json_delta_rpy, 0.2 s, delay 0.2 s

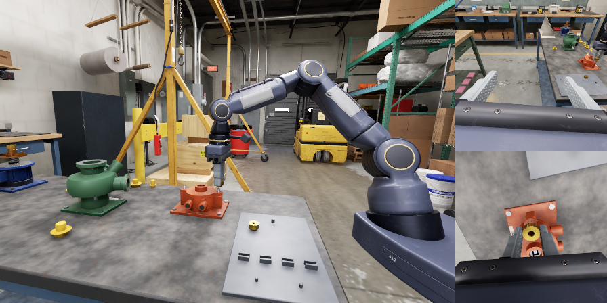R 505 -413 934, 0 0 -100, 54 84 0, 27. L 274 298 1201, 84 -48 -24, -51 -86 -7, 110. Base. Camera 682 234 1145, -30 -94 -17, -95 30 2

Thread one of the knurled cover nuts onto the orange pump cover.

{"right": {"position": {"x": 0.1, "y": 0.5, "z": -5.8}, "rotation": {"roll": -0.1, "pitch": 0.2, "yaw": 2.5}, "grip": 0.00}}
